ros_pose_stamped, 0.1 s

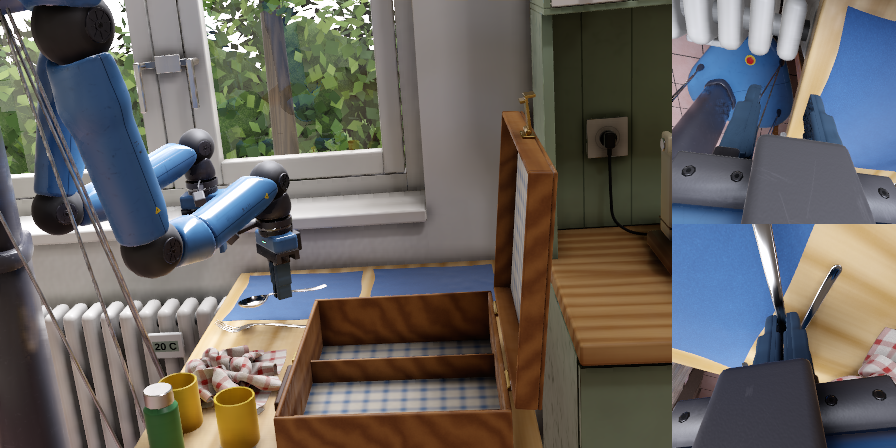R 378 46 64, 0 0 -100, 23 -97 0, 6. L 276 295 102, 0 0 -100, 93 -38 0, 42. Base. Camera 104 -1522 659, 23 93 -28, 96 -27 -10
right_pose: {position: {x: 0.3775, y: 0.0464, z: 0.0637}, orientation: {x: 0.993, y: 0.114, z: 0.000, w: 0.001}}
right_gripper: {position: 0.0065}
left_pose: {position: {x: 0.2763, y: 0.2953, z: 0.1024}, orientation: {x: 0.829, y: 0.559, z: 0.001, w: 0.000}}
left_gripper: {position: 0.0419}
base: {forward: 0.0000, left: 0.0000, turn_left: 0.000}

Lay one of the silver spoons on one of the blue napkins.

right_pose: {position: {x: 0.3803, y: 0.0678, z: 0.0644}, orientation: {x: 0.981, y: 0.192, z: 0.002, w: -0.003}}
right_gripper: {position: 0.0000}
left_pose: {position: {x: 0.2763, y: 0.2955, z: 0.1022}, orientation: {x: 0.829, y: 0.559, z: 0.001, w: 0.000}}
